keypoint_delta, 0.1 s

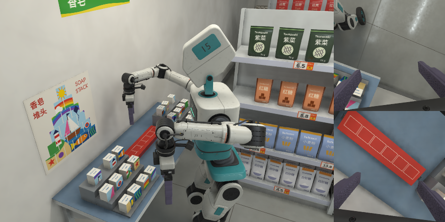R -237 820 1445, 0 100 0, 9 0 -100, 128. L -16 728 742, 0 100 0, 9 0 -100, 128. Base. Camera 1059, -1 48 88, 100 2 0

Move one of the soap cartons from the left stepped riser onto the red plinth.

R502499500499500500499500500 L502499500499501500499501500 B498500486
